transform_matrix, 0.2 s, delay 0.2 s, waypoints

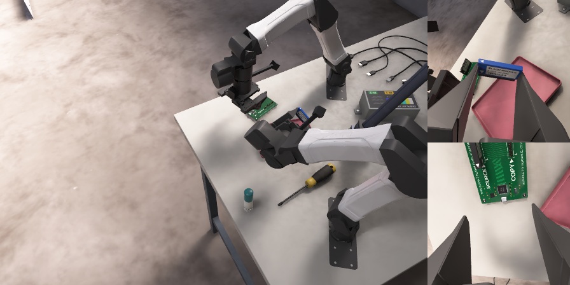R 358 -94 66, 3 -2 -100, -80 59 -4, 75. L 200 50 166, -14 -92 -37, -71 36 -61, 47. Camera 278 722 894, 16 -59 -79, -98 -19 -6
right matrix: -0.594 -0.804 0.027 0.358 -0.805 0.593 -0.023 -0.094 0.002 -0.035 -0.999 0.066; gripper: 0.075
left matrix: -0.692 -0.708 -0.142 0.200 -0.178 0.358 -0.917 0.050 0.700 -0.609 -0.374 0.166; gripper: 0.047

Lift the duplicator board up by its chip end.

right matrix: -0.595 -0.804 0.028 0.358 -0.804 0.594 -0.020 -0.094 0.000 -0.035 -0.999 0.066
left matrix: -0.678 -0.718 -0.154 0.197 -0.165 0.353 -0.921 0.050 0.716 -0.599 -0.358 0.167; gripper: 0.037
